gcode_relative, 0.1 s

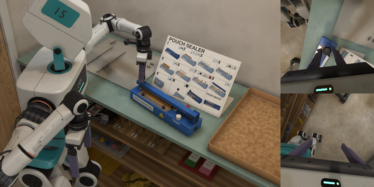R 260 -340 265, 0 0 -100, 0 -100 0, 128. L 357 345 138, 0 0 -100, -4 100 0, 45. Base. Camera 581 -1134 1250, -12 77 -63, 98 18 3

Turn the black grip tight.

T2 G91 G1 X0.0 Y0.0 Z0.0 A0.0 B0.0 C11.3 S45.4
